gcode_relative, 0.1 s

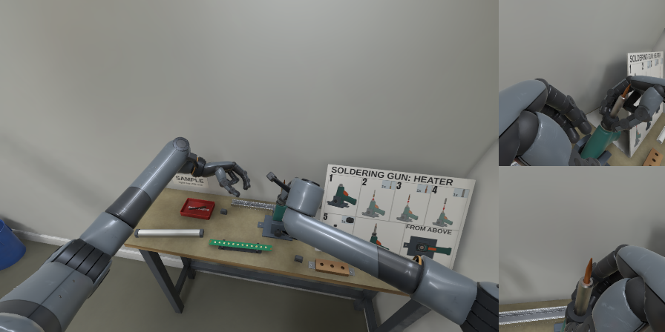R 646 -2 168, 21 42 -88, 89 -46 0, 23, tips 17 26 123, 25 66 125, 6 66 124, -13 40 61. L 626 133 205, -40 -72 -57, -87 49 -1, 28, tips 17 -25 124, 25 -69 125, 6 -69 125, -13 -40 66. Base. Camera 135 16 709, 76 14 -63, 18 -98 0

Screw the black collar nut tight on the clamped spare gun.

T1 G91 G1 X0.5 Y0.0 Z-0.2 A0.1 B0.2 C-9.1 S8.3
T1 M100 (ring) 0.0 1.0 -2.0
T2 G91 G1 X0.0 Y0.0 Z0.0 A0.0 B0.0 C0.0 S27.5
